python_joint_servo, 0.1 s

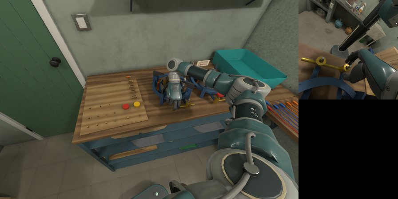R joints 65 65 -72 82 107 -110 -132, 422 -368 71, 0 0 -100, -87 49 1, 35, tips 15 22 125, 24 72 125, 6 72 125, -10 40 66, -22 39 60. Torso joints 724. Base. Head -28 48. Camera 123 -42 583, 59 -31 -75, -47 -88 0
arm.servo_j([1.138, 1.142, -1.250, 1.426, 1.876, -1.927, -2.302])
arm.gripper.move(0.035)
arm.move_thumb(0.015, 0.022, 0.125)
arm.move_index(0.024, 0.072, 0.125)
arm.move_middle(0.006, 0.072, 0.125)
arm.move_ring(-0.010, 0.040, 0.066)
arm.move_little(-0.022, 0.039, 0.060)
torso.move(0.724)
base.move(0.000, 0.000, 0.000)
head.move(-0.488, 0.838)

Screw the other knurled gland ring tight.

arm.servo_j([1.133, 1.146, -1.247, 1.425, 1.882, -1.919, -2.290])
arm.gripper.move(0.024)
arm.move_thumb(0.015, 0.029, 0.125)
arm.move_index(0.024, 0.067, 0.125)
arm.move_middle(0.006, 0.067, 0.125)
